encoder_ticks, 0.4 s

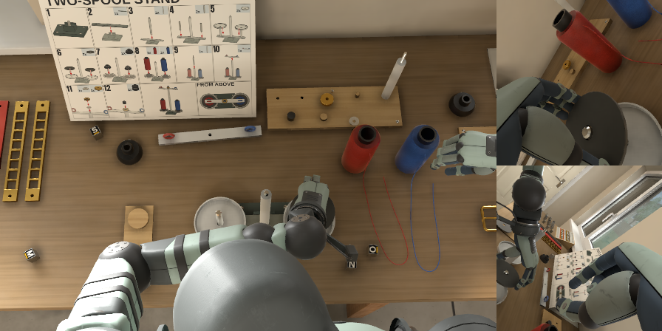R joints 131 92 47 111 45 -48 -129, 381 -284 1072, 8 42 -90, 20 88 43, 7, tips 13 25 104, 13 53 106, 6 36 62, -9 33 55. L joints 34 10 100 107 -1 87 -113, 373 -94 877, 2 0 -100, -96 26 -2, 81, tips 12 12 103, 17 -82 105, 3 -81 106, -10 -78 102. Torso joints 827. Base. Camera 77 30 1935, 35 0 -94, -3 -100 -1
3534,3090,2582,3307,2558,1506,582,7,13,25,104,13,53,106,6,36,62,-9,33,55,2434,2164,3184,3267,2033,3040,759,81,12,12,103,17,-82,105,3,-81,106,-10,-78,102,827,0,0,2048

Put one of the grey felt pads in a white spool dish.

3534,3090,2582,3307,2558,1506,582,8,13,25,104,13,53,106,5,37,61,-9,33,55,2436,2165,3178,3262,2032,3033,764,67,12,1,106,17,-79,107,3,-75,106,-10,-78,102,827,0,0,2048
